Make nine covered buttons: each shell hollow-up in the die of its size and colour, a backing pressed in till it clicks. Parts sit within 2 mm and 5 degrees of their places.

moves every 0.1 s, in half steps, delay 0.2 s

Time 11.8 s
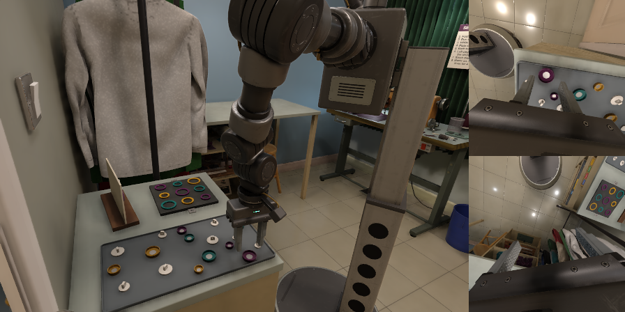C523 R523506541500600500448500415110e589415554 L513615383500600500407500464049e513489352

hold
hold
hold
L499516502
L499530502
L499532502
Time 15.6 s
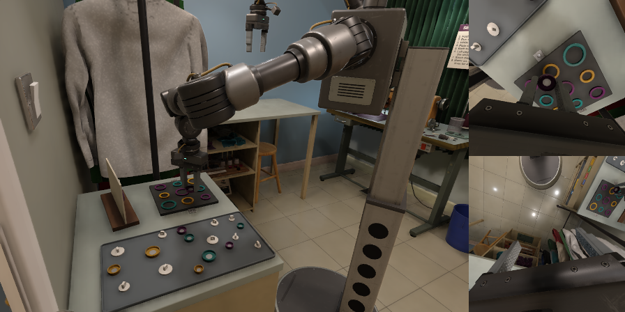C523 R523506541500600500448500415110e589415554 L466610447501600500411501545035e485526393

L479516530499516502500e486492540
L490508513
L499502504502502501500
L503500499
hold
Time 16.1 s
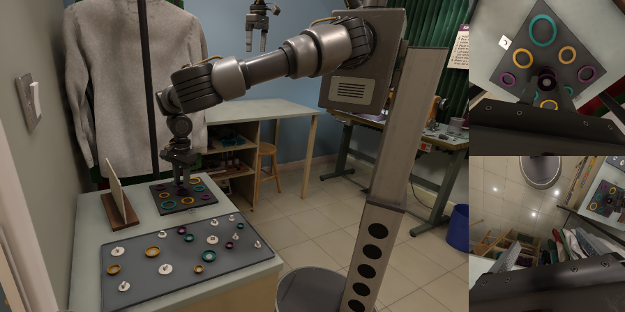C523 R522506541500600500448500415110e589415554 L458614458499600500420500560035e479523407

L500508500
L502526501
L502534501
L503528499
L501518498500500500510
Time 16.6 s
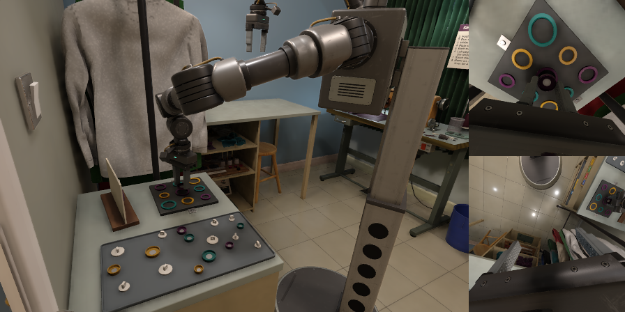C523 R523506541500600500448500415110e589415554 L458616458500600500420500560035e480524407

L500506500500500500508
hold
hold
hold
L500500500
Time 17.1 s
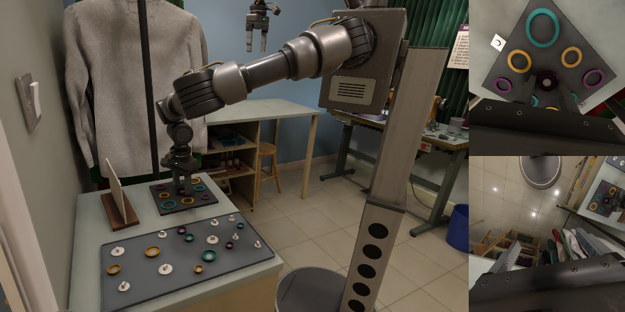C523 R523506541500600500448500415110e589415554 L458620458500600500420500560043e480527408

L500492500
L502476501
L505466493500504500475
L511464478500512500500
L521472457500520500500e503464454
L530478441500526500500e509462439
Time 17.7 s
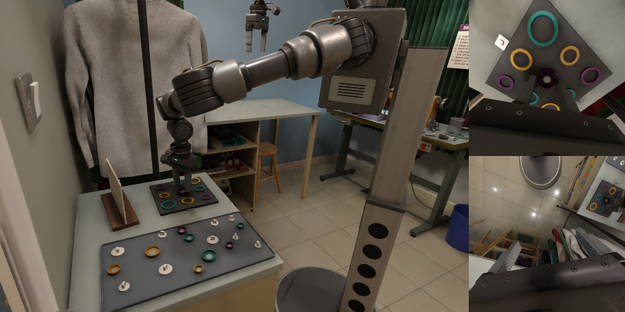C523 R523506541500600500448500415110e589415554 L458617458500600500421500561043e480525406

L539486425500528500500e519468426
L544494416500530500500e531482418
L549498410501530498500e539482414
L547500409501530498500
L548500407500532500500
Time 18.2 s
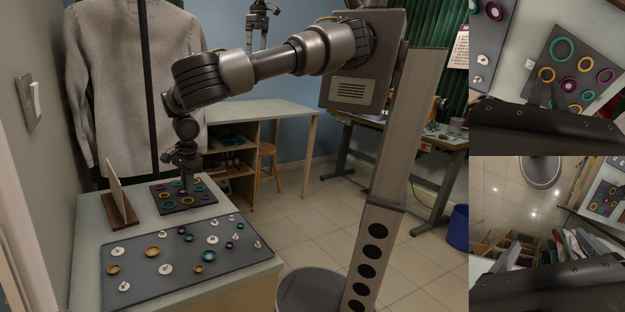C523 R523506541500600500448500415110e589415554 L467612440499600500438500579018e486516385

L548500407500532500500
L548500407500530500500
L547500409500530500500
L546504413500530500500
L543508420500530500500
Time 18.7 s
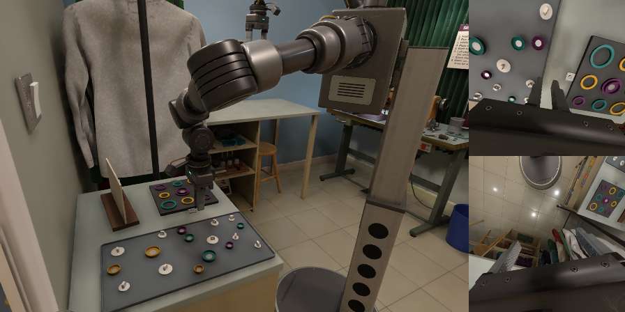C523 R523506541500600500448500415110e589415554 L478612418499600500460499591018e496511369

L536514432500528500500
L526520450500524500500
L515518467498518499500
hold
L501502496500502500500
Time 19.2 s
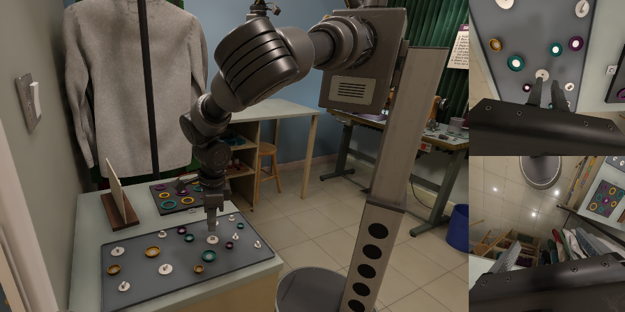C523 R523506541500600500448500415110e589415554 L488615399499600500484499599018e508505356

hold
hold
hold
L499516502
L499530504
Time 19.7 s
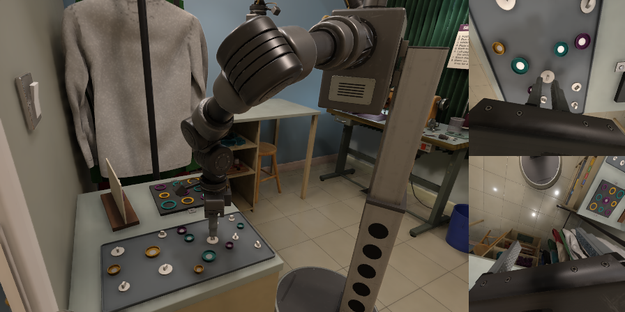C523 R523506541500600500448500415110e589415554 L489616397500600500488500599018e509505355

L499532504
L499524502
L500512500
hold
hold
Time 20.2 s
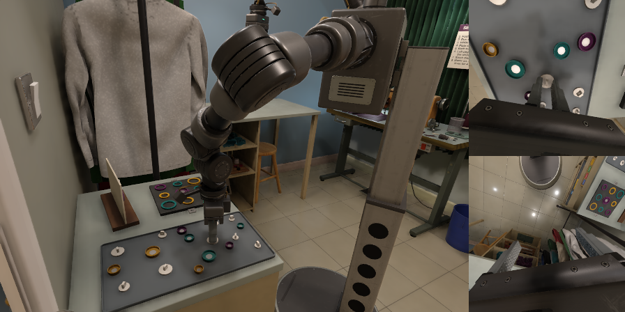C523 R522506541500600500448500415110e589415554 L488622398500600500488500599018e507508358

L500500500500500500482
hold
hold
hold
hold
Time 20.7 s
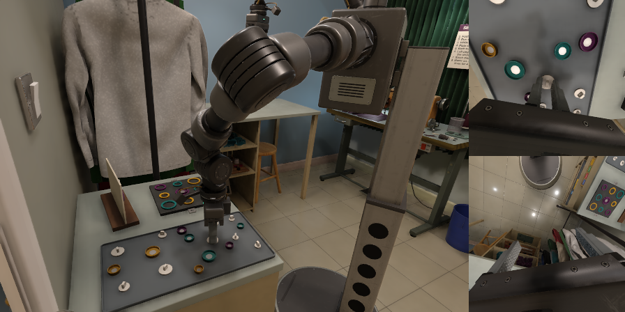C523 R523506541500600500448500415110e589415554 L488622398500600500488500599009e507508358

hold
L502490501
L502472501
L496458509500502500500
L489452522500506500500
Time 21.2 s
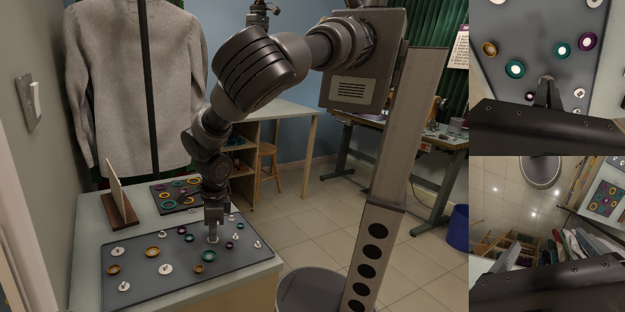C523 R523506541500600500448500415110e589415554 L489621398500600500488500599004e507508358

L479458541500512500500
L467468560500514500500
L461482575498516499500
L455490585498518499500
L452496593500518500500
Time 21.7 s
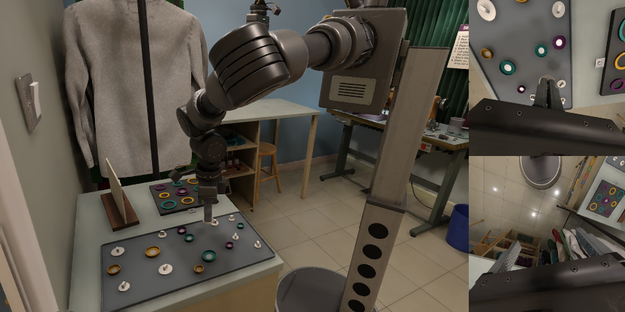C523 R523506541500600500448500415110e589415554 L484611407499600501496499600004e505507359

L452498593500518500500
L455500592500518500500e445522579
L455500592500518500500e448516583
L453500591499516502500
L452500593500516500500
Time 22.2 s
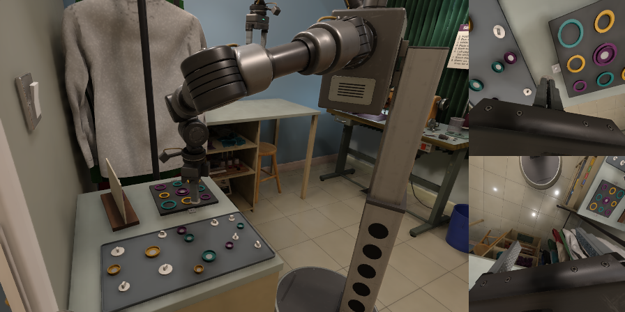C523 R523506541500600500448500415110e589415554 L472610431500600500512500599004e491514377

L456504588500518500500
L458506582500518500500
L467510567499516502500
L476514551499514502500
L484514530
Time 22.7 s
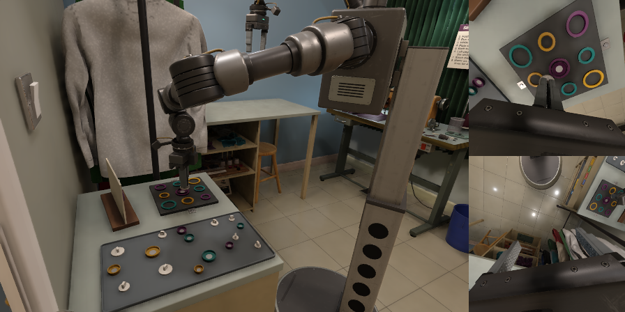C523 R522506541500600500448500415110e589415554 L460611453500600500527500596004e480518399

L492508514502504501500
hold
hold
hold
L503514499
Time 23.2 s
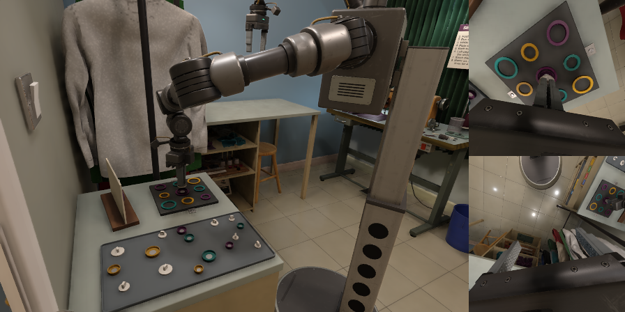C523 R523506541500600500448500415110e589415554 L458613459500600500532500595004e478520407

L503528499
L503530499
L501522498
L501518498
L501516498
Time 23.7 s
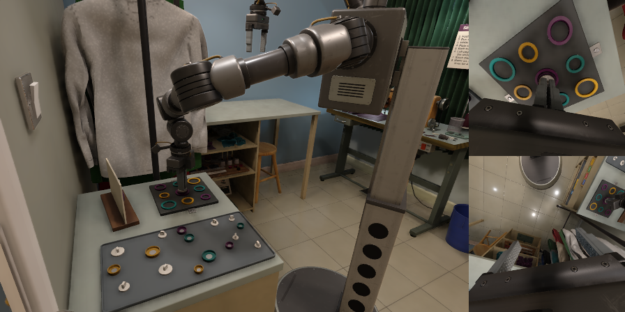C523 R523506541500600500448500415110e589415554 L458618458500600500532500595004e479523408

L501520498
L501524498
L501526498
L501526498
L501528498
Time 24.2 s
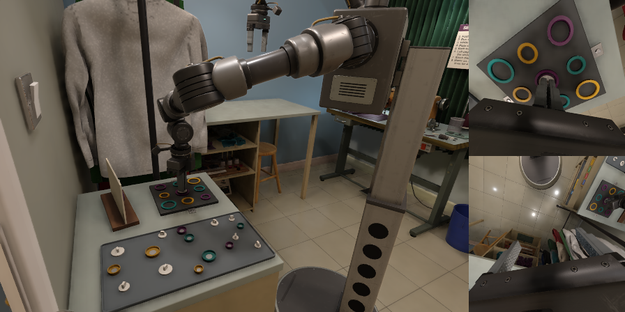C523 R523505541500600500448500415110e588415554 L458619458499600500532500595004e479524408

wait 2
L501516498
L501504498499500497510
L501502498
L501502498500500500500
hold
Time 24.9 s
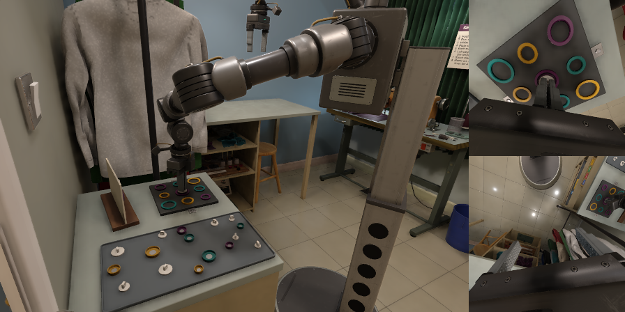C523 R523506541500600500448500415110e589415554 L458619458500600500532500595009e479523408

L504498500
L503486499
L499472497500502500526
L501468481500508500500
L506472464500516500500
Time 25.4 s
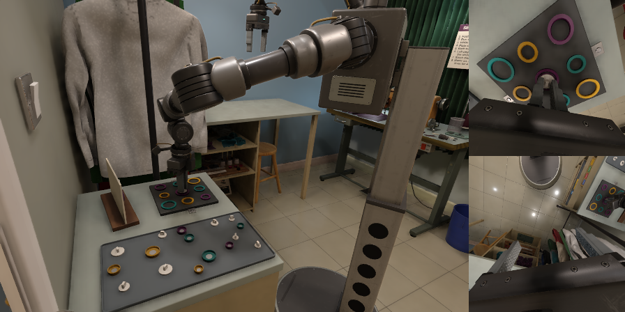C523 R523505541500600500448500415110e589415554 L458618458500600500532500595020e479522407

L513480436500526500500
L516486416500532500500
L517492397500532500500
L518496391501532498500
L519500387501534498500e542472411
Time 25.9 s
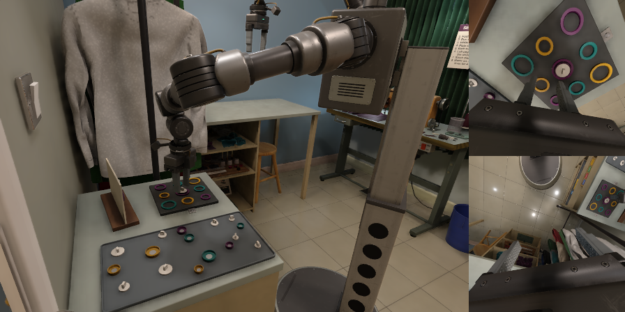C523 R523506541500600500448500415110e589415554 L460612446499600500548500588040e481518396

L519502387500534500500e544468416
L518506395500534500500e544474427
L517510408500532500500
L514518428500528500500
L509520445500522500500
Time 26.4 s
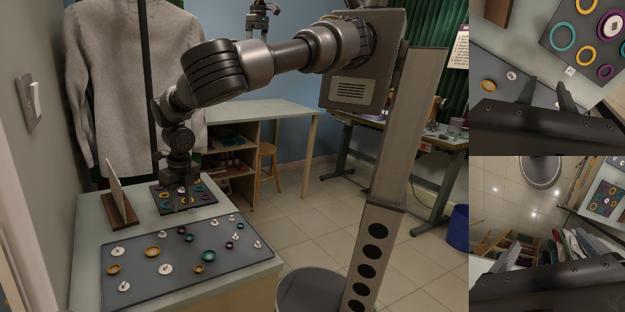C523 R523506541500600500448500415110e589415554 L465613416500600501573500568040e494510371

L503514471498514499500
hold
hold
L502500501
L502504501
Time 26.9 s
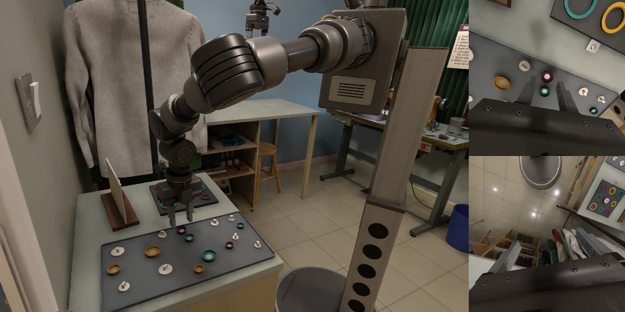C523 R522506541500600500448500415110e589415554 L466616406500600500582500557040e497510368

L500516500
L499530502
L499532502
L499524502
L499512502
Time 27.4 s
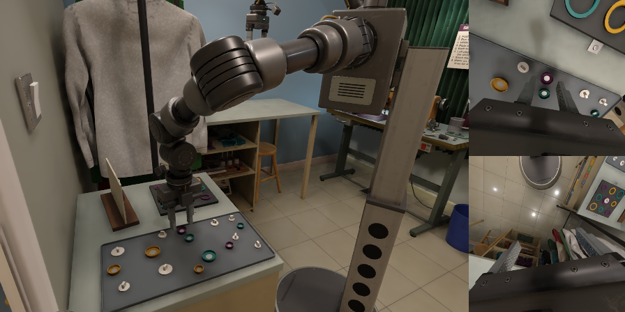C523 R523506541500600500448500415110e589415554 L466619406500600500582500557040e496512369

hold
hold
L500500500502500501483
hold
hold
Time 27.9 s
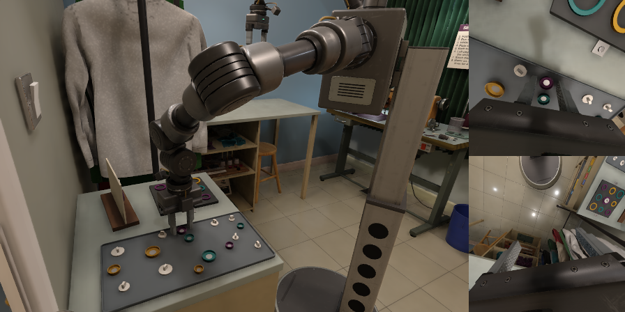C523 R523506541500600500448500415110e589415554 L466622407500600500582500557040e495513370

hold
L500496500
L500480500500500500495
L499464502
L494454515500498500500
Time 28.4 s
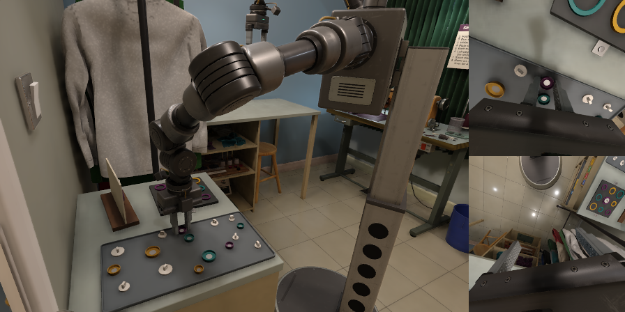C523 R522506541500600500448500415110e589415554 L466622407500600501582500557027e496513370

L486456531498496499500
L476464551498494499500
L467476567500494500500
L462486580500494500500
L456492588500494500500
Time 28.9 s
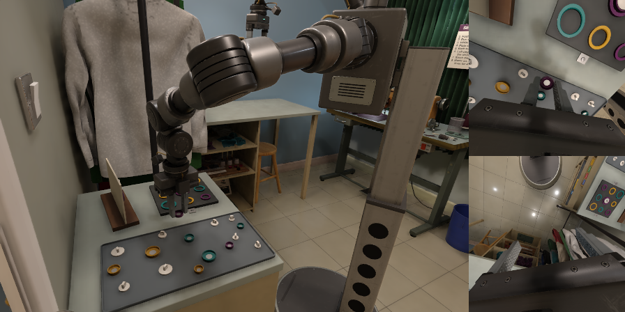C523 R523506541500600500448500415110e589415554 L462611416500600500580500560027e492511373

L456498590500494500500
L456500590499492502500
L456500590499492502500
L456498590500494500500e463506593
L456500590500494500500
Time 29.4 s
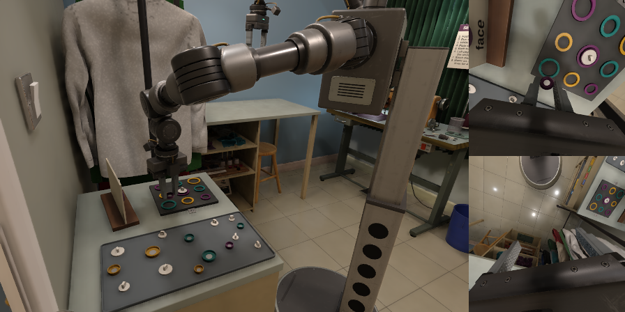C523 R523506541500600500448500415110e589415554 L450610439500600500576500565027e482515394

L456500590499494502500
L460506585499494502500
L464510574500494500500
L471518555500494500500
L479520541
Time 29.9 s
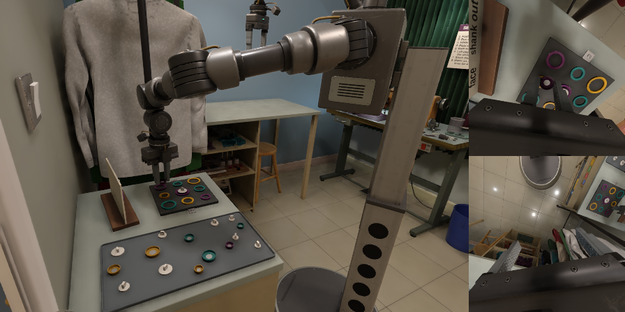C523 R523506541500600500448500415110e589415554 L440612460500600500572500569027e475517419

L489514522499498502500
L497504507
hold
hold
hold
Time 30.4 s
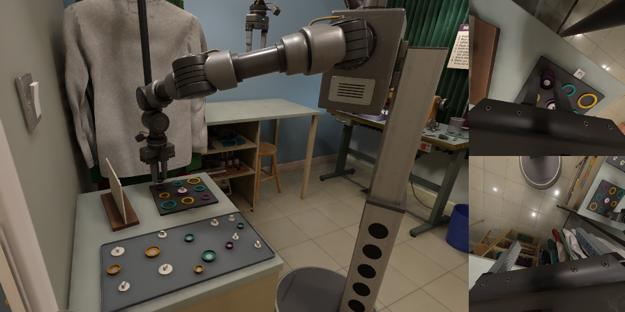C523 R523506541500600500448500415110e589415554 L437614466500600500571501571027e475519427

hold
L500516500
L501532498
L501534498
L500522500502500501510
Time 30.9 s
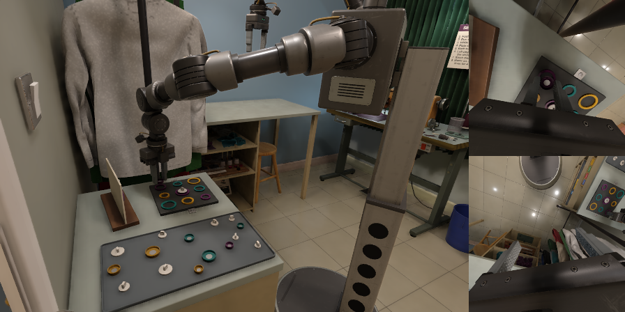C523 R523506541500600500448500415110e589415554 L437617466500600500571500571027e476521428

L501512498500500500508
L501504498
hold
L500498500
L499484502
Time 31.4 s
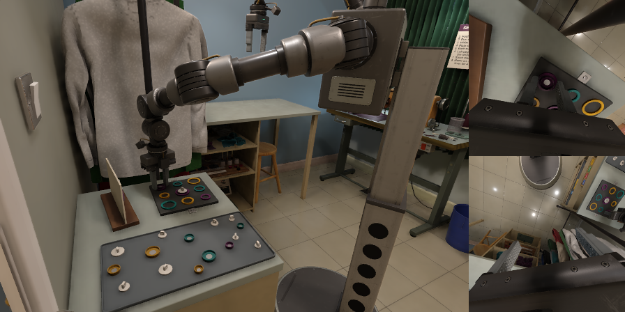C523 R523506541500600500448500415110e589415554 L437621466500600500571500571035e476523429

L501470498502498501483
L507464481502492501500
L517468462500484500500
L527474442500476500500
L539482423501472498500
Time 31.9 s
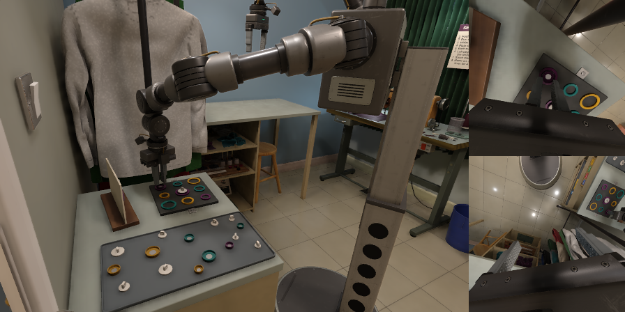C523 R522506541500600500448500415110e589415554 L438615463499600500568500573018e476520425

L553490409501470498500
L562496404500470500500
L566498404500470500500
L569500403501468498500
L565500401501468498500
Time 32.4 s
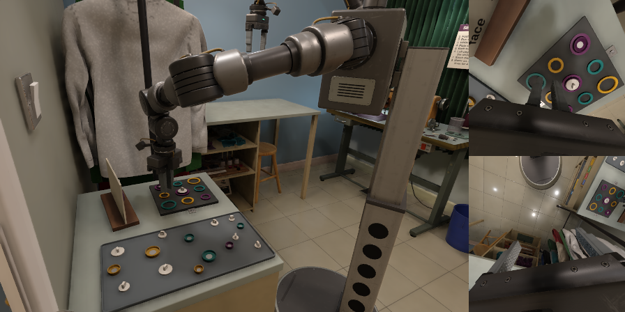C523 R522506541500600500448500415110e589415554 L450612442499600500548500588018e480518399

L559500401501470498500
L543500392498470499500
L523502393500470500500
L488508407500470500500
L457512425501470498500
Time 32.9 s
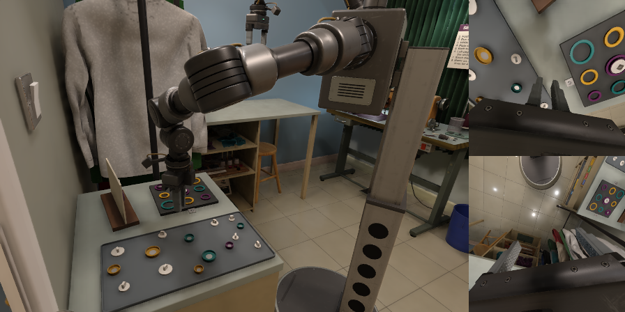C523 R523506541500600500448500415110e589415554 L464612413499600500519500598018e495513370

L445518454501474498500e491502512
L452520474500478500500
L471514493
hold
hold
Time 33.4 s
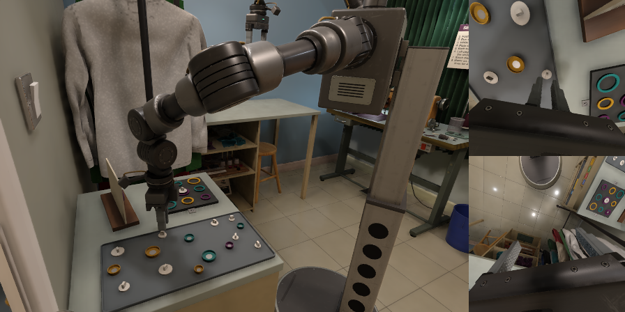C523 R522506541500600500448500415110e589415554 L454616402500600501498499600018e495513371

hold
hold
hold
hold
L499500502
